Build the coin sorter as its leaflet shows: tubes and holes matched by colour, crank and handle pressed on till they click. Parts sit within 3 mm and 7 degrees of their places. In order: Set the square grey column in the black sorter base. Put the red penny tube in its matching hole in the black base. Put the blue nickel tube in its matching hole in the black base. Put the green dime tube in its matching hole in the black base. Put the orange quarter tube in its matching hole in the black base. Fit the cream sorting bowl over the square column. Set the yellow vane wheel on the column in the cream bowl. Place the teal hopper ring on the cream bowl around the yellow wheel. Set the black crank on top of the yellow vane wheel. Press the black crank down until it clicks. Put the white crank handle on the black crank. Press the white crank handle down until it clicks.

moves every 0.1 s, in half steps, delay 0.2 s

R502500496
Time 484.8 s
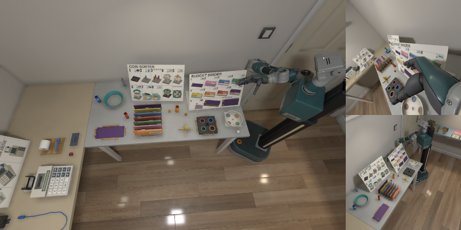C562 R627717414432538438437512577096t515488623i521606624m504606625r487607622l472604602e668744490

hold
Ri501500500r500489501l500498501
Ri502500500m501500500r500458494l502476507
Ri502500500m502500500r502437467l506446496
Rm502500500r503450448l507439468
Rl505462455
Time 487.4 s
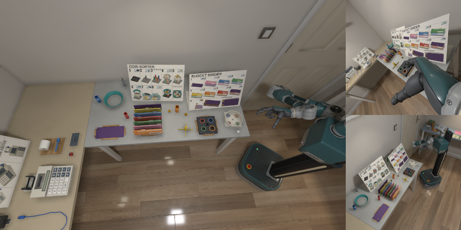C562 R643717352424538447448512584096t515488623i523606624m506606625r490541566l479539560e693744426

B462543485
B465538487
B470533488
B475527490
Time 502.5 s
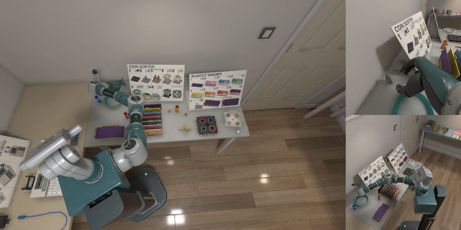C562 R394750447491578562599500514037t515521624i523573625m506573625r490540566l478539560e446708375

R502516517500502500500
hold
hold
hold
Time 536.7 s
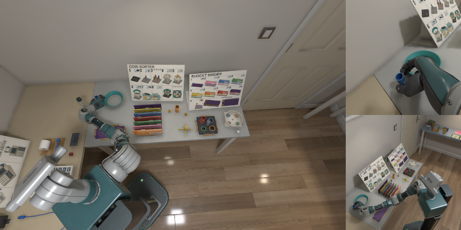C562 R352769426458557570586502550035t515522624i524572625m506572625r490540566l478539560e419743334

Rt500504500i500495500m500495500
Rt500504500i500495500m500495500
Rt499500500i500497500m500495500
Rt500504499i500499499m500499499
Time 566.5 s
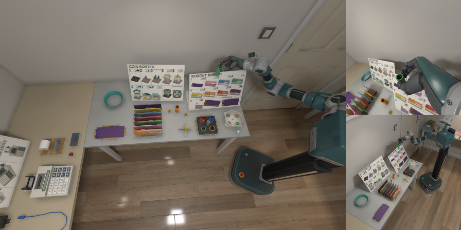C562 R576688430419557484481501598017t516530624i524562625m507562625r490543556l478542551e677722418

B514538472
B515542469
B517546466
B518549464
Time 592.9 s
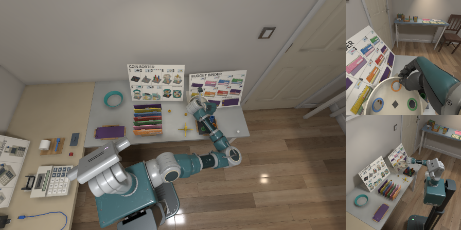C562 R556733392508583556599500486000t514541624i523551625m506553625r490543556l478542551e573708297

hold
hold
hold
hold
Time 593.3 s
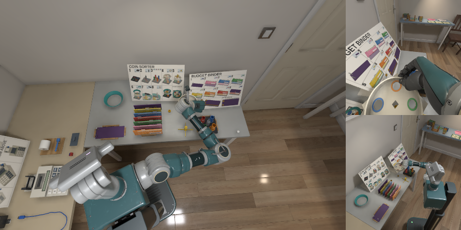C562 R543733394505583556600500491000t514541624i523551625m506553625r490543556l478542551e561708302

hold
hold
hold
Rt509541474
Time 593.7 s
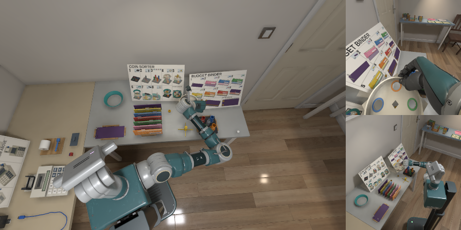C562 R544733394505583556600500491000t514541624i523551625m506553625r490543556l478542551e562708302

hold
hold
Re495514497
Re484542496
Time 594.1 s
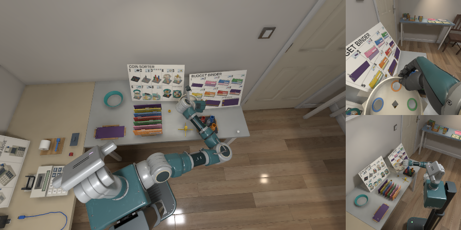C562 R544733394505583556600501491000t515541624i523551625m506553625r490543556l478542551e561708302

Re471566496
R499498497e461574498
Re455574499
R497500496e452572502
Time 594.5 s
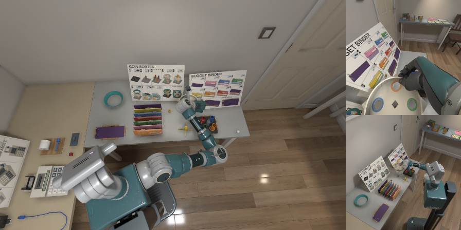C562 R544733394504583556600501491000t515541624i523551625m506553625r490543556l478542551e558716302

Re446570504
R499500497500500500500e443566506
Re437562508
R499500497e434558511
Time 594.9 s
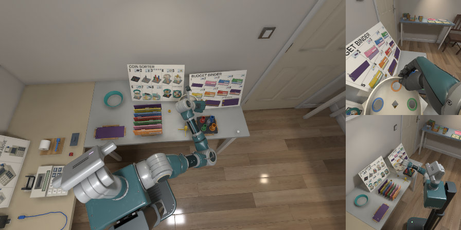C562 R544733394504582556600501491000t515541624i523551625m506553625r490543556l478542551e548731302

Re430552513
R497498496e426548516
R497498496500500500500e425542520
Re422538520
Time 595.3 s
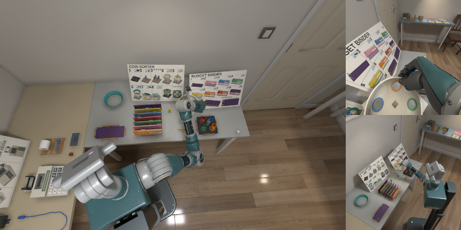C562 R544733394504582556600501491000t515541624i523551625m506553625r490543556l478542551e534743305

R499500497e418532523
Re416526524
Re415520526
R497498496e413512529
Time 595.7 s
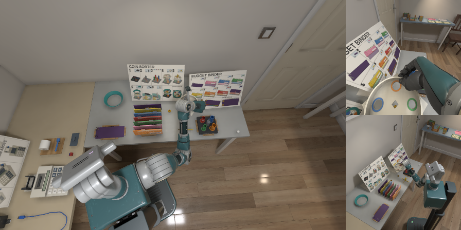C562 R544733394504583556600501491000t515541624i523551625m506553625r490543556l478542551e517751309

R497498496500500500500e415506530
R506498488500502500500e441502519
R519498476500508500500
R531500462501518503500
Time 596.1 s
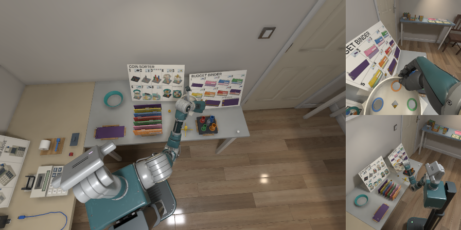C562 R544733394504583556600501491000t515541624i523551625m506553625r490543556l478542551e498755315

R538500452502526505500e495500502
R538500452502530505500e486498509
R534500457502534505500
R532500460502534505500
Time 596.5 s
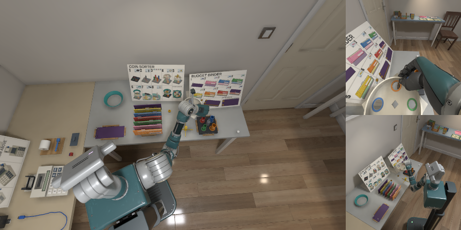C562 R551734386510582556597503477000t515541624i523551625m506553625r490543556l478542551e495755315

R531500462502534505500e490492520
R531500462504534505500e475488526
R528502463504534505500e477488527
R527502465504534505500
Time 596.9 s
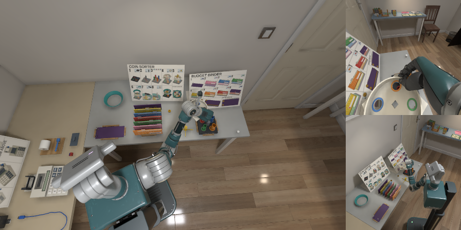C562 R559734378521582553588508454000t515541624i523551625m506553625r490543556l478542551e492754318

R528504463503534506500
R532506460504534505500e497488519
R532508460504534505500e485484524
R532518460504534505500e487488520
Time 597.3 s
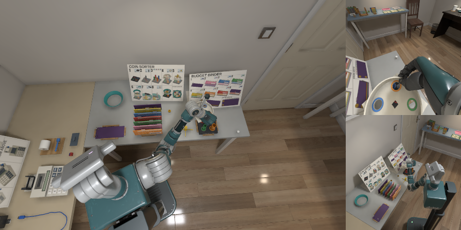C562 R566735370531582549573513433000t515541624i523551625m506553625r490543556l478542551e489752322

R532528460505532503500e497496510
R526536466504526502500
R516538479502516501500
R506528489
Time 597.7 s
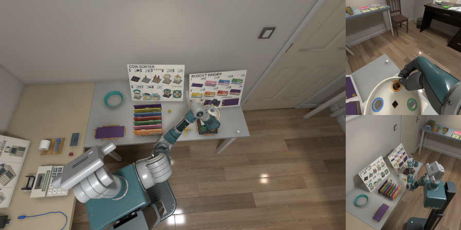C562 R574740362540581543555517418000t515541624i523551625m506553625r490543556l478542551e486750325

hold
hold
hold
R500506500497502501500
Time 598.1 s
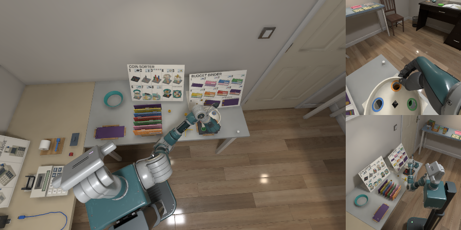C562 R575745360542581541551517416000t515541624i523551625m506553625r490543556l478542551e485751324

R500512500496504500500
R500516500494506499500
R498514499494504499500
R498510499
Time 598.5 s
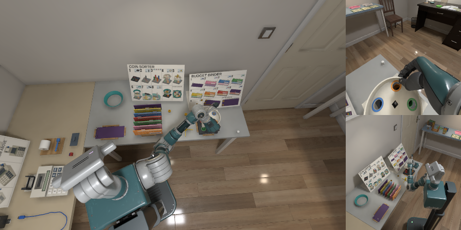C562 R575747361542582539549515414000t515541624i523551625m506553625r490543556l478542551e485751324

R499508497
R500514496500502500500
R499520497
R499524497
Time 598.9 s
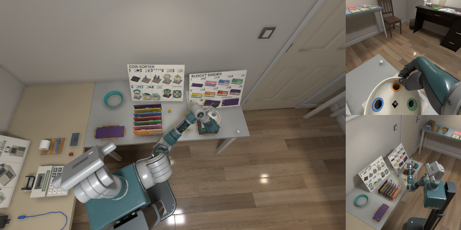C562 R575750361543583536548512413000t515541624i523551625m506553625r490543556l478542551e485752323

R499522497
R497514496
R497504496
hold
